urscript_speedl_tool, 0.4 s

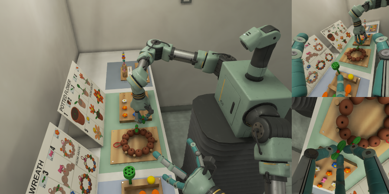R -31 778 777, 7 100 1, -99 7 -9, 16, tips 0 -17 147, 13 8 145, -14 7 145. L 72 578 400, -59 7 80, 77 -23 59, 142, tips 0 82 147, 71 -41 147, -71 -41 147. Base. Camera 871, -1 63 77, 100 1 0

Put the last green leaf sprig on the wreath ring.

speedl(in_tool([0.222, 0.052, -0.004, 0.12, 0.01, -0.01]), a=5) # right
rq_move(254) # right
set_thumb([0.000, 0.000, 0.000]) # right
set_index([0.000, 0.000, 0.000]) # right
set_middle([0.000, 0.000, 0.000]) # right
speedl(in_tool([0.000, 0.000, 0.000, 0.00, 0.00, 0.00]), a=5) # left
rq_move(0) # left
set_thumb([0.000, 0.000, 0.000]) # left
set_index([0.000, 0.000, 0.000]) # left
set_middle([0.000, 0.000, 0.000]) # left
set_base([0.000, 0.000, 0.000])
